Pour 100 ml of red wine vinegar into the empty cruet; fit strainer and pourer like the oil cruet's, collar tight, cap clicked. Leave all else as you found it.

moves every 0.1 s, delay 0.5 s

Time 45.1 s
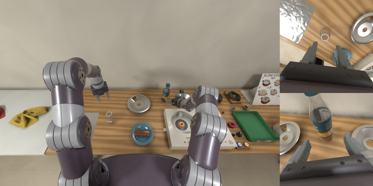C549 R567692406471557576593500536094e573597332 L438652370500600500591500541050e445554314 E500549

hold
hold
R497504504501500500500
R494510510502500501500 L499499499
R490519518503500501500 L499499499
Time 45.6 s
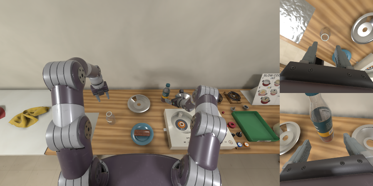C549 R567692406471557576593500536094e573597332 L438652370500600500591500541050e445554314 E500549

R487526525503500501500
R486530528503500501500
R487528529
R490523525
R492516519
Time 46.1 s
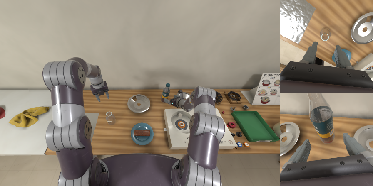C549 R565696411470555578593500536094e571604334 L438652370500600500591500540050e445554314 E500549

R495510513
R496505508
hold
hold
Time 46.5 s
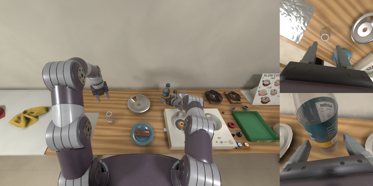C549 R559708423469553579593500537094e567622336 L438652370500600500591500540050e445554313 E500549

hold
R500499499
hold
hold
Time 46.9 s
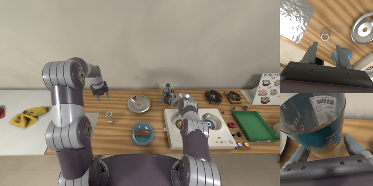C549 R558712427469553579593500536094e565629336 L438652370500600500591500540050e445554314 E500549

R500498499500500500461
hold
hold
hold
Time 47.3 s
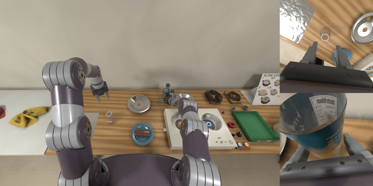C549 R558712427469553579593500536094e565629336 L438652370500600500591500540050e445554314 E500549

R499499498
hold
R499499498500500500492
hold
